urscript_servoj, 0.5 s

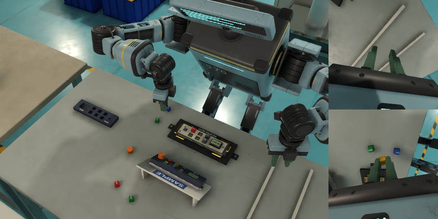R joints 131 39 -85 125 102 -95 -19, 396 -137 67, -1 -1 -100, -96 -27 1, 13. L joints 148 65 -96 112 -74 102 -103, 453 339 128, -1 0 -100, -49 87 1, 30. Torso joints 318. Base. Camera 1125 365 1042, -55 -38 -75, -54 84 -3
servoj([2.2900, 0.6858, -1.4781, 2.1877, 1.7792, -1.6614, -0.3263]) # right
rq_move(224) # right
servoj([2.5788, 1.1359, -1.6786, 1.9534, -1.2880, 1.7740, -1.7921]) # left
rq_move(185) # left
set_torso([0.318])
set_base([0.000, 0.000, 0.0000])

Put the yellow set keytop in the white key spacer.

servoj([2.2710, 0.2955, -1.4417, 1.9304, 1.7384, -1.6844, -1.1697]) # right
rq_move(236) # right
servoj([2.5816, 1.1363, -1.6765, 1.9528, -1.2861, 1.7760, -1.7924]) # left
set_torso([0.317])
set_base([0.000, 0.000, -0.0001])
